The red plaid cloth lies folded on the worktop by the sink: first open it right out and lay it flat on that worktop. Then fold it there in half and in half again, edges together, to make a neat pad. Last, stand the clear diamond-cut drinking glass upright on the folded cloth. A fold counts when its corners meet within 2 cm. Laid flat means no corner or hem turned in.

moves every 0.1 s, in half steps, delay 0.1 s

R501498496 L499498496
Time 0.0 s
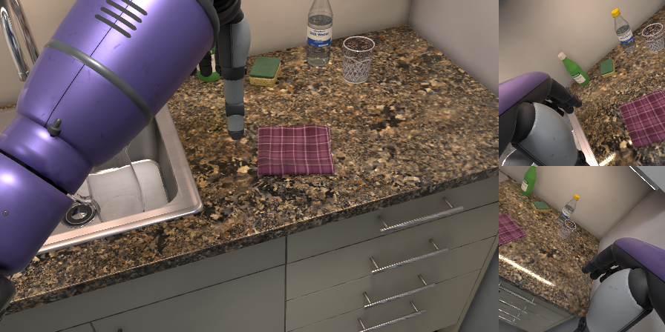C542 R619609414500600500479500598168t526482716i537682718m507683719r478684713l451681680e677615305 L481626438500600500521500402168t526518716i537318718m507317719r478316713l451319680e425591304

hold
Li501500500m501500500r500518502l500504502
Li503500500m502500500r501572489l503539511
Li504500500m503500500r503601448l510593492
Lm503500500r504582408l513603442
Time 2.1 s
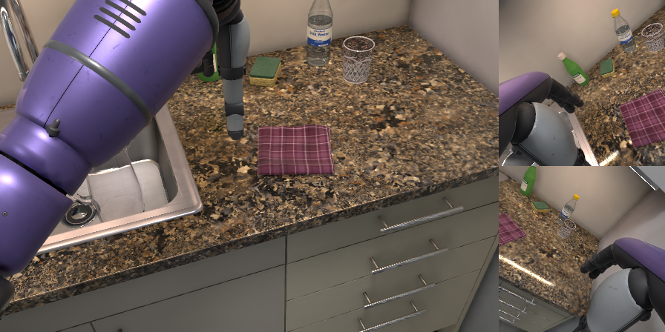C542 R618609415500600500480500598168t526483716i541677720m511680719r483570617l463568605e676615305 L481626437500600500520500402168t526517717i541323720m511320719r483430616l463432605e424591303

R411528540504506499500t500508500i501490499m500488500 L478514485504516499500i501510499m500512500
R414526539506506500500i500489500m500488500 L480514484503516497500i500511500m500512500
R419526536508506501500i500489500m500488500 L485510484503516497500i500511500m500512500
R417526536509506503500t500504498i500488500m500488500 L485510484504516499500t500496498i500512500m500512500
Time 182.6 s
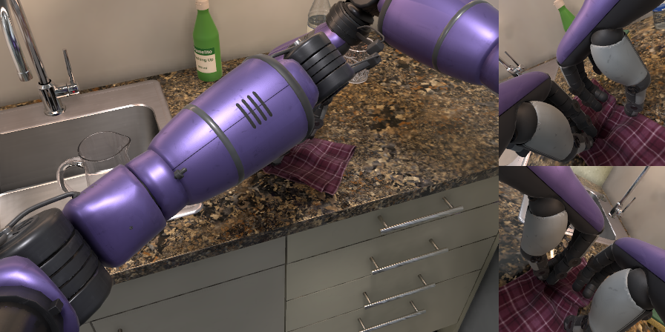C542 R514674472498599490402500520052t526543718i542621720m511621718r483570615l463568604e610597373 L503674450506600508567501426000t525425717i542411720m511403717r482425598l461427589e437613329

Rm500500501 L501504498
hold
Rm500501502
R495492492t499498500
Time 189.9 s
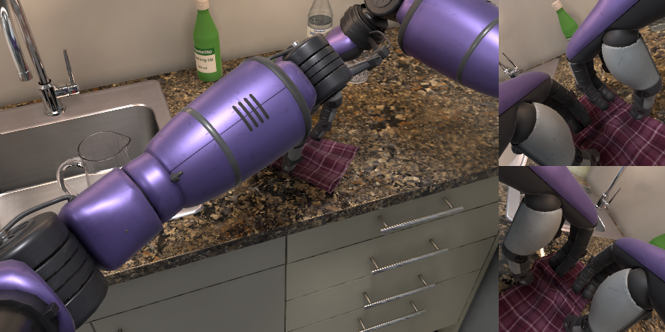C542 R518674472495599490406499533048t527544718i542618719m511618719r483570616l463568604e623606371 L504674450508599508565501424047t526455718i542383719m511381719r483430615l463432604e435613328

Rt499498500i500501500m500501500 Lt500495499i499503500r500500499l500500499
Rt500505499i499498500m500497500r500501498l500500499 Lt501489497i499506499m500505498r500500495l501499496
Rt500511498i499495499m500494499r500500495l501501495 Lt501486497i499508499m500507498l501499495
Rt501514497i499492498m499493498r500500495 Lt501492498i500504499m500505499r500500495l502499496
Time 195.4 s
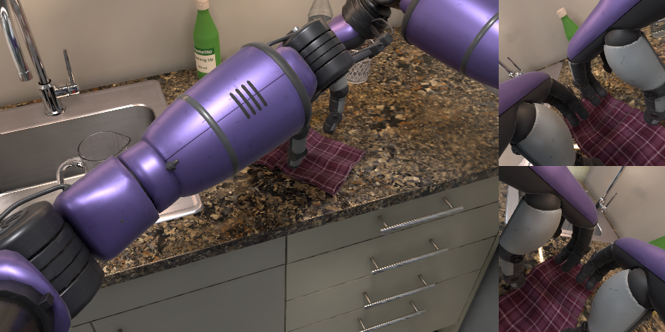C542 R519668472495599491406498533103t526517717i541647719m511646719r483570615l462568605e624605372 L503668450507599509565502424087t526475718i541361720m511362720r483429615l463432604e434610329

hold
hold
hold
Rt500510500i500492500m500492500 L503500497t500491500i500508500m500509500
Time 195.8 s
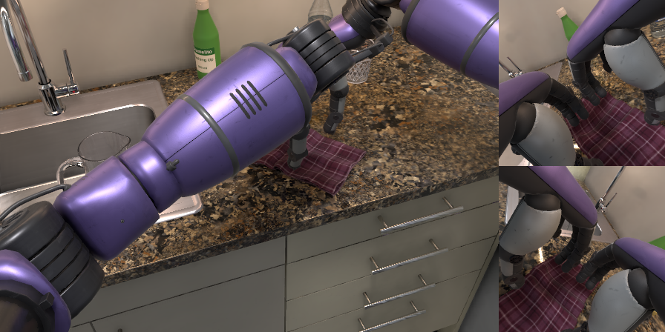C542 R518668472495599491406498533104t526516717i541647719m511647719r483570615l462568605e624605372 L503668450507599509565502424088t526475718i541361720m511361720r483429615l463432604e435610329

R504498495t500513500i500488500m500488500 L504498495t500487500i500512500m500512500
R505494493t500512500i500488500m500488500 L506496496t500488500i500512500m500513500
R505494493t500510500i500488500m500488500 L504496495t500489500i500513500m500513500
R504496495t500509500i500488500m500488500 L504498495500502500500t500490500i500511500m500506500
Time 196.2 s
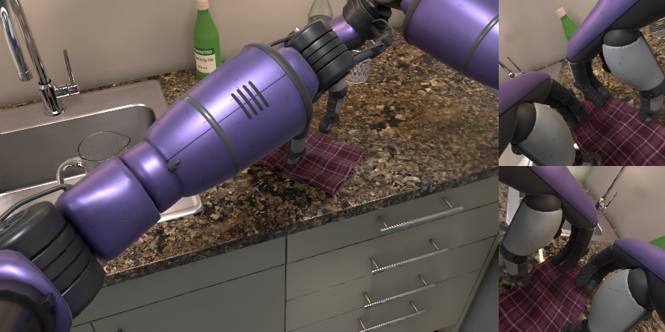C542 R519668472495599491406498533078t526529717i541634720m511634719r483570615l462568605e625606372 L504668450507599509565502424062t527462718i541374720m511375720r483429615l463432604e435610329

R506498496t500509500i500488500m500488500 L503498497t500497500i500506500m500506500
R504496495500498500500t500509500i500489500m500489500 L503498497t500496500i500503500
R504494495t500509500i500495500m500495500 L506496496t500497499i500502499m500503499l501499499
R504496495t500499500m500499500 Li500501500m500501500l501500500
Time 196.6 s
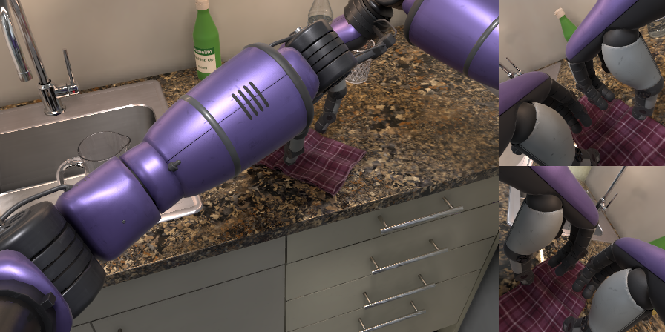C542 R520668471495599491405498533051t526541718i541619720m511618719r483570615l462568605e625606372 L505668450507599508565502424046t527455718i541383720m511383720r483429615l463432604e435611329

R504496495t500505499i500495499m500496499r500501498l501500497 L503498497
R504496495t500504500i500498500m500498500r499500500l501500500 L503498497
R504496495t500504500r500500501 L504496495
R505496493t500500501i500501500m500500501r500500501l500500501 L504496495500502500500
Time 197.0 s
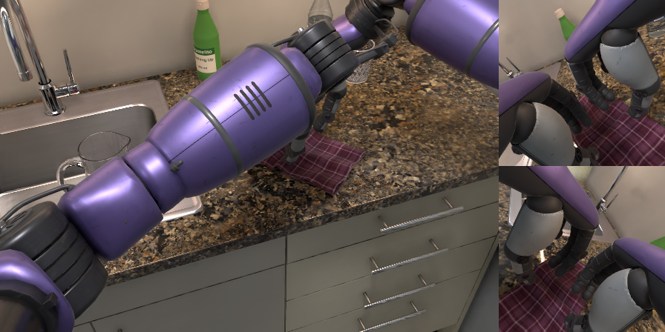C542 R520668471495599491405498533043t527546717i541616719m511616719r483570615l463568604e626606372 L505668449507599508565502424043t527453717i541383720m511383720r483429615l463432604e435611329

R505496493t500506499i500497499m500497499r500501497l500501497 L504498495
R504496495t500501500i500501500m500501500r499500500l501500500 L503498497
R504498495500498500500r500500501l501500501 L504498495
R504496495 L504496495
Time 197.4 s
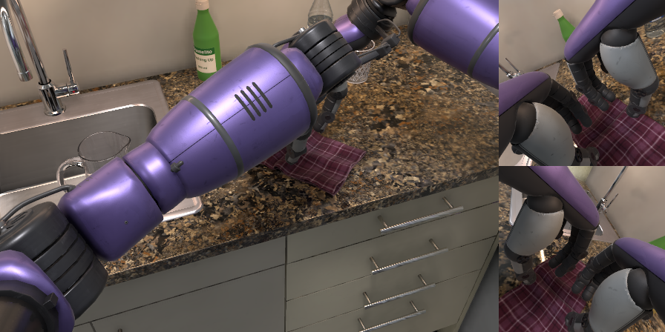C542 R521667470495599491405498532040t527549717i541615719m511616719r482570615l463569603e627607371 L506668449507599508564502423043t527453717i541383720m511383720r483429615l463432604e435611329

hold
R501494496 L503496497
hold
R501498496 L501498498
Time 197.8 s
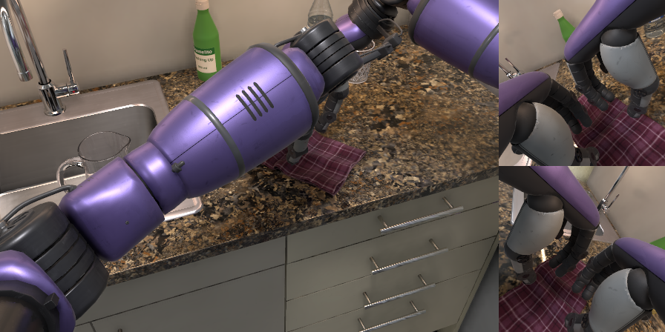C542 R521667470495599491405498532043t526548717i541617719m511617719r483571615l463569604e628607371 L507667449507599508564502423043t527453717i541383720m511383720r483429615l463432604e436611329

hold
R501498496 L501500498
R501506496 L501508498
R501516496 L501516496
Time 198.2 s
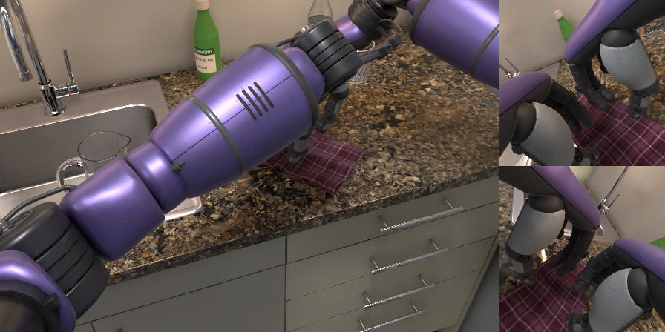C542 R521668470495599491405498532043t526548717i541617719m511617719r483571615l463569604e628607371 L507668449507599508564502423043t527453717i541383720m511383720r483429615l463432604e436611329

R501522498 L501522496
R501520498 L501522498e512502502
R501518496 L499520497
R501516496 L499516497
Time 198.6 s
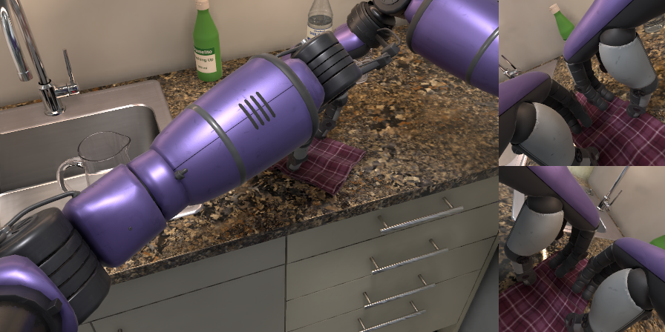C542 R521673470495599490405498532043t526548717i541617719m511617719r483571615l463569604e627608371 L507673449507599508564502423043t527453717i541383720m511383720r483429615l463432604e436612329

R501510496 L501510496
L501506496
Lt499500501
hold
Rt500504500i500496500m500497500 Lt500498500i500505499m500504500
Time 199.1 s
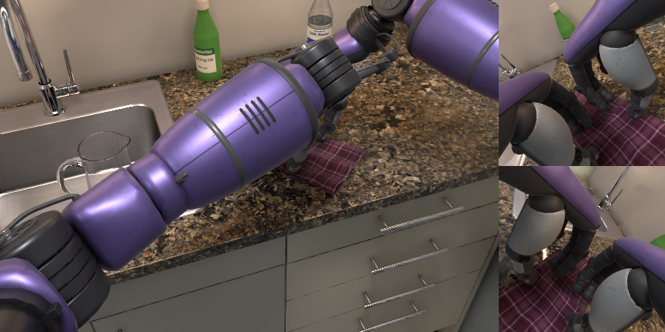C542 R521674470495599491405498532043t526547717i541617719m511616719r483571615l463569604e626609370 L507674449507599509564502423042t526452718i541383720m511384719r483429615l463432604e436613328

Ri500495500m500496500 Lt500495500i500506500m500505500
Rt500504500i500495500m500496500 Lm500505500
Rt500504500i500495500m500496501 Lt500496500i500504500m500504500
Ri500495500m500496501 Lt500495500i500505500m500504501
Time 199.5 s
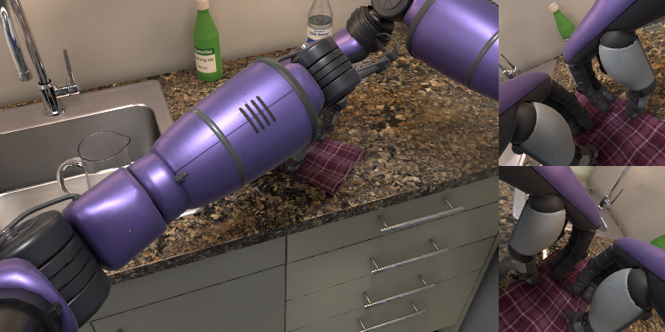C542 R521674470495599491405498532034t527551718i541611719m511612719r483571615l463569604e626609370 L507674449507599508564502423033t527448718i541389720m511389719r483429615l463432604e436613328

Rt500504500i500495500m500496500 Li500505500m500504501
Rt499504500i500495500m500495500 Lt499495500i500505500m500504501
Rt499504500i500495500 Lt499495500i500505500m500505500
Rt499504500i500495500m500496501 Lt500495500i500505500m500505500
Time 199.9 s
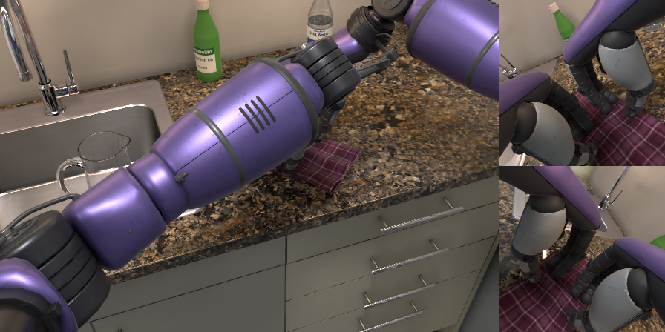C542 R521674470495599491405498532023t527556718i541605720m511606719r483571615l463569604e627609370 L507674449507599509564502423021t526443718i541396720m511395719r483429615l463432604e436613328

Rt500504500i500495500m500496500 Lt500495500i500505500m500505500
Rt500505500i500495500m500496500 Lt500495500i500506500m500504501
Rt500505500i500494500m500495500 Lt500495500i500506500m500504501
Rt500505500i500494500 Lt500494500i500506500m500499500
